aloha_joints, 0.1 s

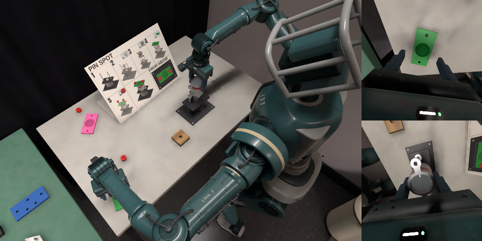R joints 112 15 -103 96 -69 79 -8, 420 2 981, 0 4 -100, 100 -9 0, 58. L joints 91 87 -101 91 -90 81 -20, 383 535 856, -1 0 -100, -41 -91 0, 82. Torso joints 343. Base. Camera 1 602 1767, 37 -43 -83, -76 -65 0
[1.585, 1.513, -1.754, 1.590, -1.576, 1.409, -0.343, 0.74, 1.957, 0.269, -1.801, 1.682, -1.202, 1.373, -0.135, 0.53, 0.343, 0.000, 0.000, 0.000]

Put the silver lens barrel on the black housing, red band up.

[1.584, 1.513, -1.755, 1.590, -1.576, 1.408, -0.344, 0.74, 1.922, 0.265, -1.837, 1.699, -1.241, 1.325, -0.121, 0.43, 0.343, 0.000, 0.000, 0.000]
